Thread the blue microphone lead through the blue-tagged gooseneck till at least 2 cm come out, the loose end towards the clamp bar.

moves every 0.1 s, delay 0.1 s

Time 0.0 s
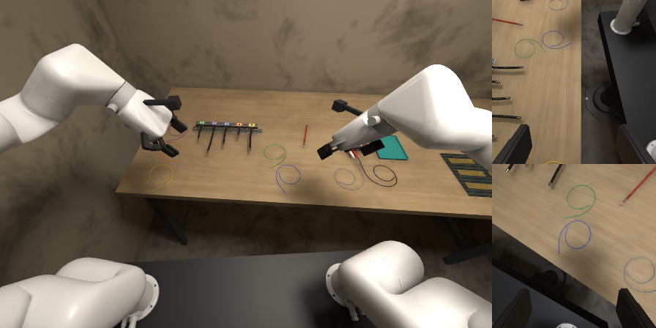C551 R562610350469592526587516546089e602568230 L452602351559580497496499400089e410551247

hold
R504500502502499500500 L507502501500503501500
R510500506506498501500 L518504502500507503500
R518500511510497501500 L533508504501512506500
R523500514513496502500 L542510505502515508495
R526499516515495502500 L546512506503517508500
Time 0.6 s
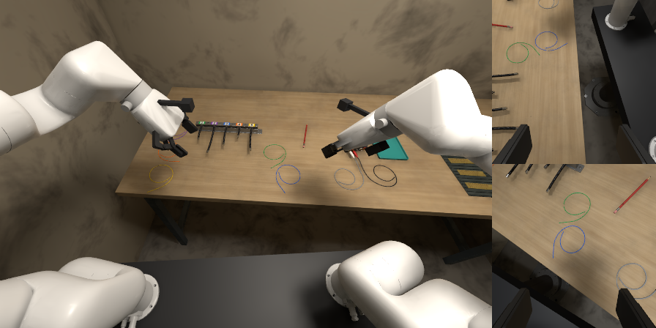C551 R566610353468589533586513550089e603570229 L460604353555583491485499401089e411549251

R528499517516495503500 L547513506505517506486
R528499517516495503500 L544514505509517504500
R528499517516496503500 L540513504512515501489
R524500514514497503500 L539513503515514500500
R517500510511498503500 L535513503516513498490
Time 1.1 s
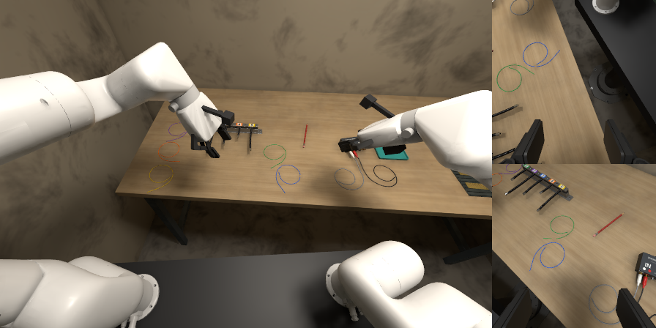C551 R580609361460576551581503559089e607576225 L481611355545589488458509410065e414548263

R510500506 L534515502516512498500
L532516502517511497490
R501499501501500500500 L533516502518512497500
L533517503517512498487
L536520504517512500500
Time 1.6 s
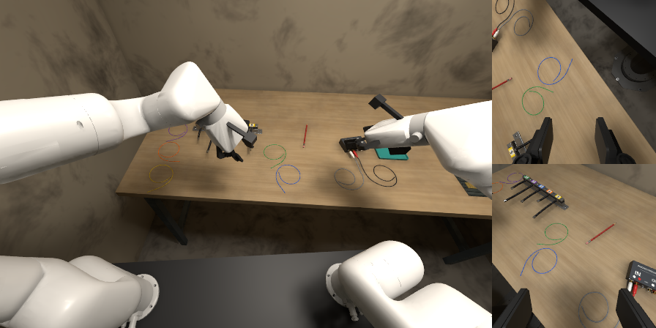C551 R583609363457571556580500561089e609578224 L498618356547588503441533427046e416548264

L539524504517512501485
L539528504516512503500
L539531505515512505490
L538534505514513507500
L537537504513513509500
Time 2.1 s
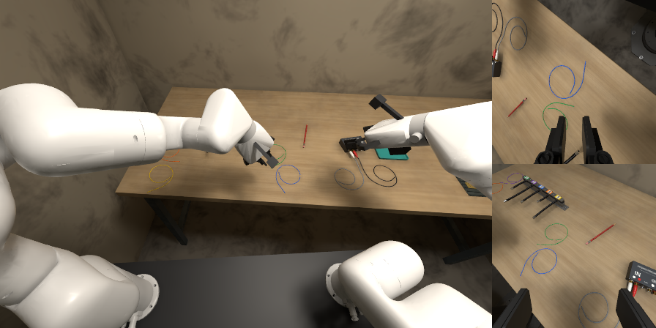C551 R583609363457571556580500560089e609578224 L519632359543589516423545454018e424549276

L530542504511513510500
L525545504509512511500
L517544503506509509500
L509537503502505506500
L503524502500501503500
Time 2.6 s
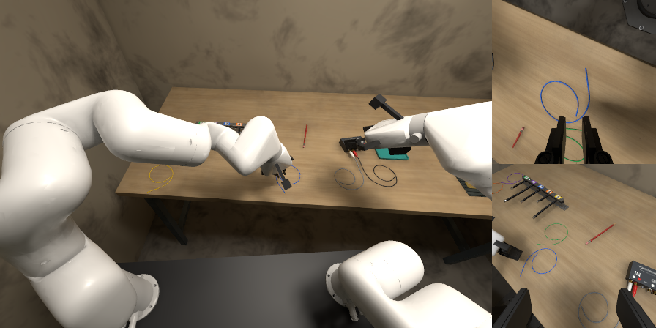C551 R583609363457571556580500560089e609578224 L530652360532593520411536474018e435555291

L500512502
L501502500500500500500
hold
hold
hold
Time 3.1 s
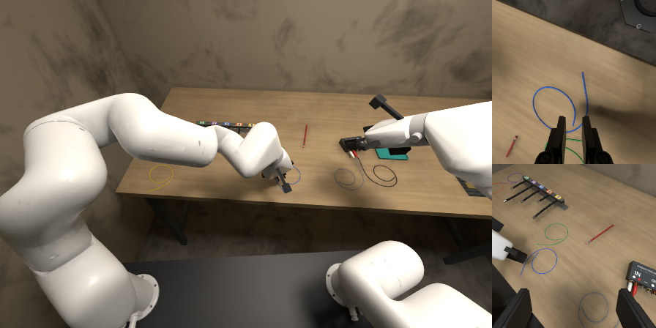C551 R583609363457571556580500561089e609578224 L531655361531593520410535473018e437556292

L499501499499500501497
L499504498497500504500
L499507497494500508500
L499510497491499511500
L499510498490499511500
L500512500490499512500
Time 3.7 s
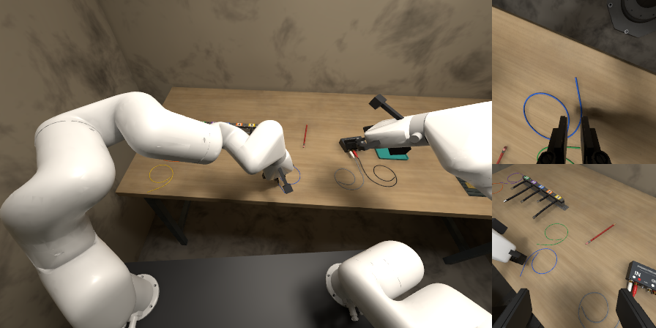C551 R583609363457571556580500560089e609578224 L530658359520597511407523470015e440559296

L501513499490500512500
L502512500490500511500
L500510501492500510500
L500509502495500506500
L501508500
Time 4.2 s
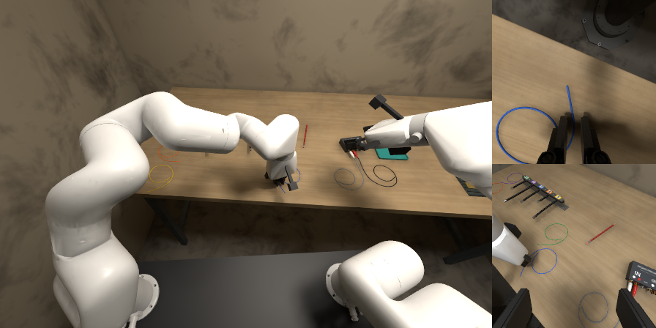C551 R583609363457571556580500560089e609578224 L530664360503600496405501468015e447567304

hold
hold
hold
hold
L500502500
L500504500
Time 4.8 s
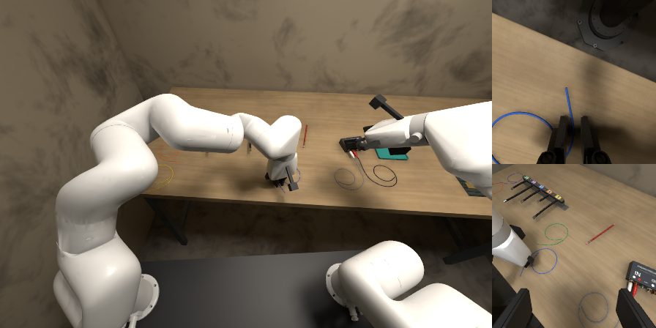C551 R583609363457571556580500561089e609578224 L530665360502600495405500468015e448567304

hold
hold
L500504499499500500484
hold
hold
L500503499500500500500
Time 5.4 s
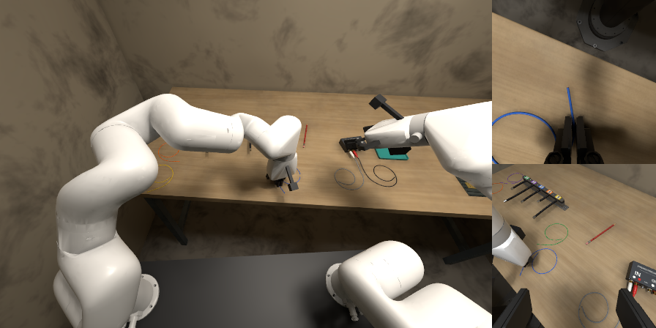C551 R583609363457571556580500561089e609578224 L530666360502600495405500468001e448567304

L500502499
L500498499
L500490499
L499473500503498496500
L498458501506495493500
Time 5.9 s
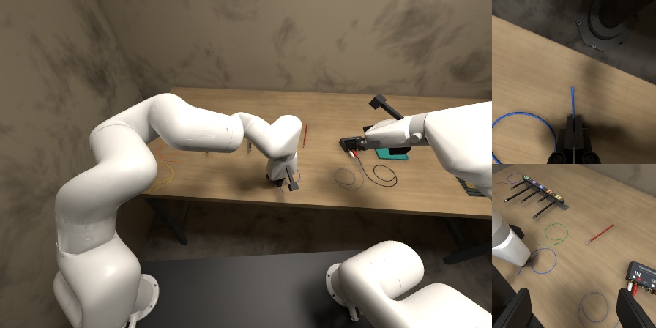C551 R583609363457571556580500561089e609578224 L530664359502600495405500468001e448567304

L497459501506489492500
L497469500504484492500
L496476500502481492500
L496473502502480492500
L496474501502480492500
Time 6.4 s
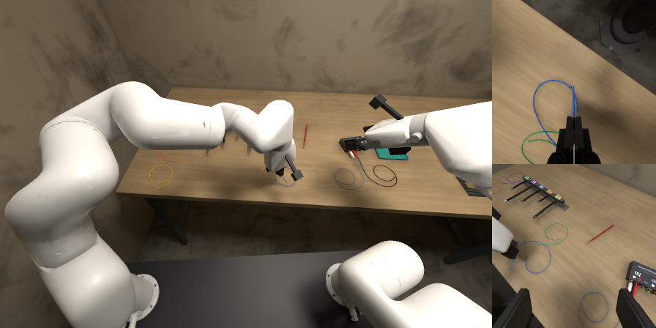C551 R583609363457571556580500561089e609578224 L529645360517598506418517445001e438557293

L494476501501480492500
L492475501501481492500
L490475502501481492500
L488476502501481492500
L487477502500481492500
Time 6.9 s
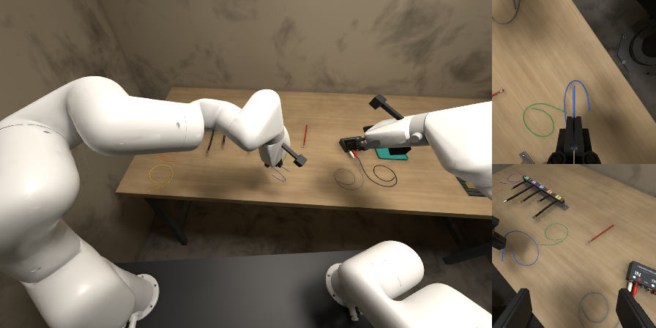C551 R583609363457571556580500561089e609578224 L525633360526595516444528422001e430551284

L484479502499481492500
L482479503499480492500
L480482503497480494500
L478486503496480496500
L476489503495480497500
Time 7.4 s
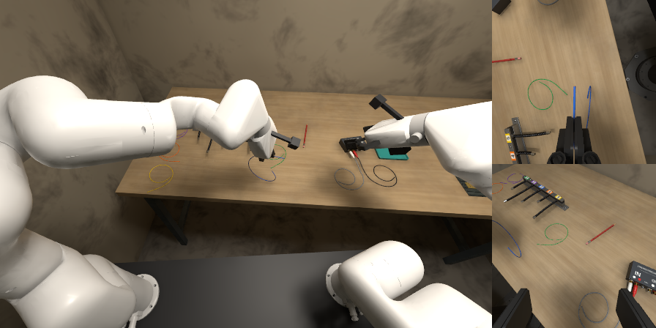C551 R583609363457571556580500561089e609578224 L516624361531593522476530408001e423549275

L474491503495480497500
L473494504495480496500
L472497504495480496500
L473499503495480497500
R499501502 L472500504496480497500
